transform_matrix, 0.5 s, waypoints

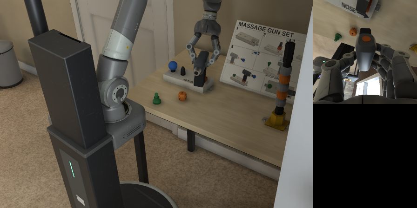R 514 -80 198, -40 -10 -91, 41 -91 -8, 38, tips 0 -32 175, 30 29 178, 0 29 178, -30 29 178. Base. Camera -614 -918 992, 57 57 -59, 68 -73 -6
matrix: 0.820 0.407 -0.402 0.514 0.405 -0.909 -0.095 -0.080 -0.404 -0.084 -0.911 0.198; gripper: 0.038; thumb: 0.000 -0.032 0.175; index: 0.030 0.029 0.178; middle: 0.000 0.029 0.178; ring: -0.030 0.029 0.178
base: 0.000 0.000 0.000

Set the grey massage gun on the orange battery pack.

matrix: 0.446 0.843 -0.302 0.539 0.825 -0.518 -0.229 -0.075 -0.349 -0.147 -0.926 0.242; gripper: 0.023; thumb: 0.000 -0.004 0.165; index: 0.030 0.015 0.174; middle: 0.000 0.012 0.173; ring: -0.030 0.014 0.173
